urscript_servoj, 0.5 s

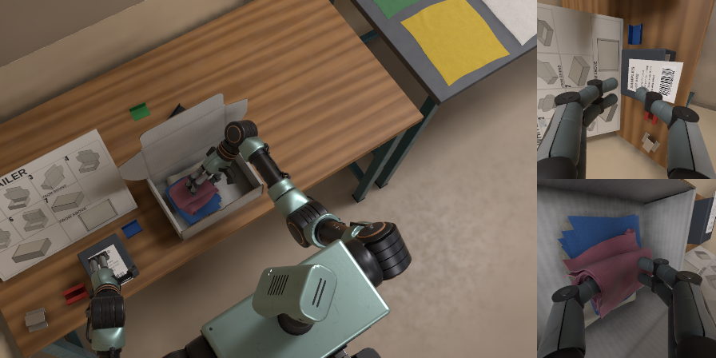R joints 29 -3 65 40 -96 -86, 551 -55 859, -7 67 -74, 1 74 67, 28, tips 0 -23 146, 12 22 146, -12 22 147. L joints -17 39 138 28 -72 26, 450 271 977, 64 -15 -76, -76 1 -65, 22, tips 0 21 145, 12 -19 147, -12 -19 146. Torso joints 761. Base. Camera -24 190 2476, 28 -25 -93, -55 -84 6
servoj([0.4983, -0.0523, 1.1342, 0.6959, -1.6734, -1.5008]) # right
rq_move(199) # right
set_thumb([0.000, -0.023, 0.146]) # right
set_index([0.012, 0.022, 0.146]) # right
set_middle([-0.012, 0.022, 0.147]) # right
servoj([-0.2948, 0.6775, 2.4075, 0.4940, -1.2511, 0.4561]) # left
rq_move(210) # left
set_thumb([0.000, 0.021, 0.145]) # left
set_index([0.012, -0.019, 0.147]) # left
set_middle([-0.012, -0.019, 0.146]) # left
set_torso([0.761])
set_base([0.000, 0.000, 0.0000])

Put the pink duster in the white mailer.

servoj([0.4348, -0.0375, 1.2382, 0.7129, -1.7077, -1.4585]) # right
set_middle([-0.012, 0.023, 0.147]) # right
servoj([-0.2941, 0.6766, 2.4070, 0.4940, -1.2518, 0.4554]) # left
rq_move(209) # left
set_base([0.000, 0.000, -0.0001])
